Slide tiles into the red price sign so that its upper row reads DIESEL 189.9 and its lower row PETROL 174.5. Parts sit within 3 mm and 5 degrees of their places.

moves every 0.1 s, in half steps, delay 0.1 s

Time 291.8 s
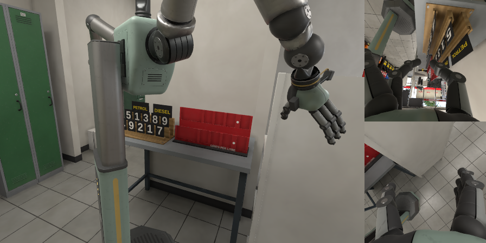C516 R591536384546581536549510413126t500425645i523574647m500574647r477574647e507420360 L364547611550584479539500592017t500518644i523397629m500483647r477397629e366443564

L532506518
L543522526
L552542534498502496500
L560562537495504493500
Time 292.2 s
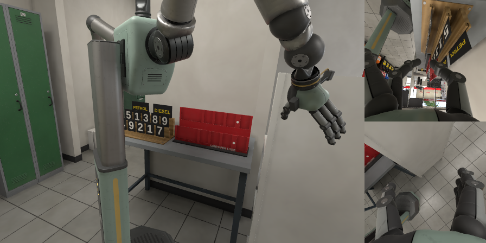C516 R591536384546581536549510413126t500425645i523574647m500574647r477574647e507420360 L370549615550584479539500592017t500518644i523397629m500483647r477397629e367444566

L563574540491506493500
L563576540490506497500
L561574536497506510500
L557572527504506524500
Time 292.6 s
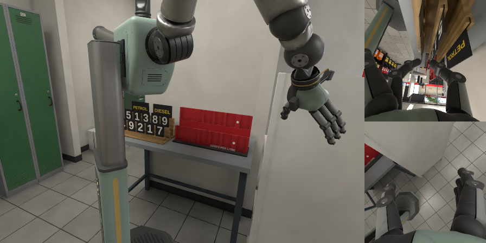C516 R591536384546581536549510413126t500425645i523574647m500574647r477574647e507420360 L384564624553580471543505590017t500518644i523397629m500483647r477397629e370457579

L545566517505506522500
L530560511503504512500
L514550508
L505540504
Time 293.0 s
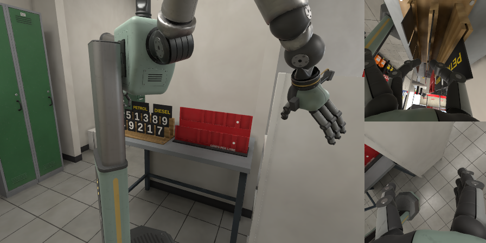C516 R592536384546581536549510413126t500425645i523574647m500574647r477574647e507420360 L394579629540587471545509589017t500518644i523397629m500483647r477397629e376465587

L502530501
L500522497
L500510497
hold
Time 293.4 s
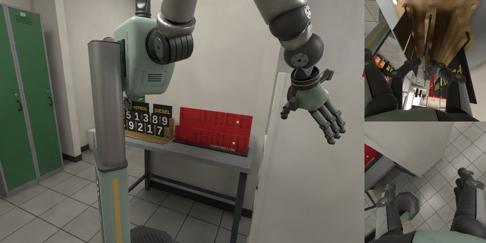C516 R591536384546581536549510413126t500425645i523574647m500574647r477574647e507420360 L394587629540587471545509589017t500518644i523397629m500483647r477397629e378470589

L500498497
hold
hold
hold
hold
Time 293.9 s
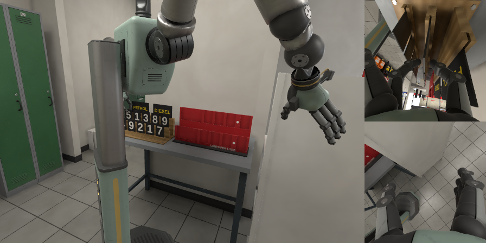C516 R592536384546581536549510413126t500425645i523574647m500574647r477574647e507420360 L394587629540587471545508589017t500518644i523397629m500483647r477397629e378470589

L498498499
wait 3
L500500497t500498501m500504500
Lt500496501m500505500
L498500499m500505500
Lt500495500m500506500
Lt500494500m500505500
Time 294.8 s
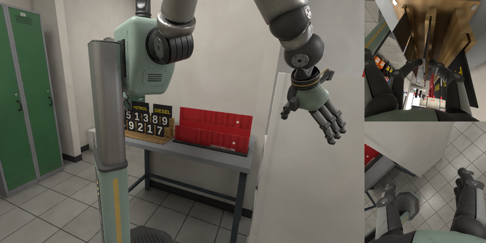C516 R592536384546581536549510413126t500425645i523574647m500574647r477574647e507420360 L394588629540587471545509589011t500516645i523397629m500487647r477397629e378470589

L500498497t500494500m500506500
Lt500494500m500506500
Lt500499499m500502499
Lt500491495i500503502m500515492r500503502
